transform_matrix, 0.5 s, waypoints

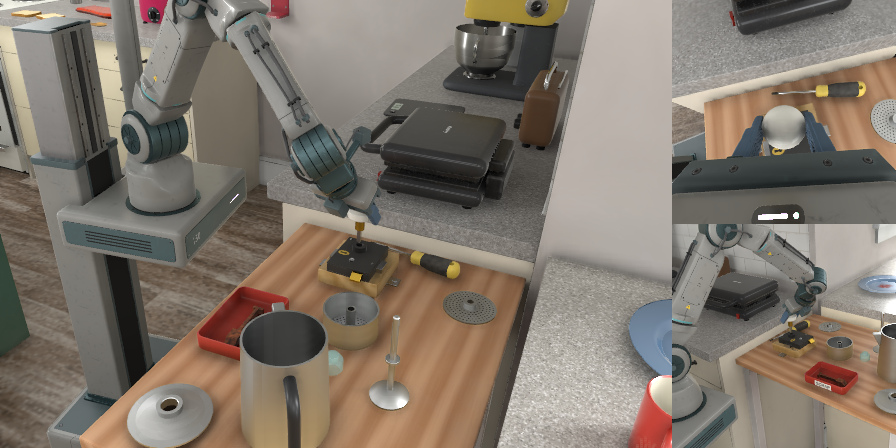R 541 -104 968, 20 62 -76, 95 -32 -1, 49. Base. Camera 737 -1060 1493, -22 84 -49, 96 26 3
matrix: 0.245 0.949 0.199 0.541 0.722 -0.315 0.616 -0.104 0.647 -0.007 -0.763 0.968; gripper: 0.049
base: 0.000 0.000 0.000

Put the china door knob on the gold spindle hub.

matrix: 0.245 0.949 0.199 0.541 0.723 -0.315 0.615 -0.106 0.646 -0.007 -0.763 0.958; gripper: 0.040
